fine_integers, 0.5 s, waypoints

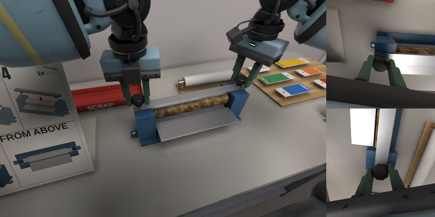R 501 -346 137, 1 0 -100, 94 34 1, 32. L 499 -44 136, 0 -1 -100, -16 -99 1, 32. Base. Head -16 45. Camera 207 -23 389, 68 -20 -70, -28 -96 0
50088,-34587,13734,17968,25670,175,3239,49949,-4432,13627,31254,-2585,83,3240,0,0,0,-2878,7813

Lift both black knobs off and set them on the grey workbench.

50088,-34592,14035,8113,30260,116,2245,49950,-4431,14058,30274,8254,-12,2243,-11,-5,0,-2866,7804
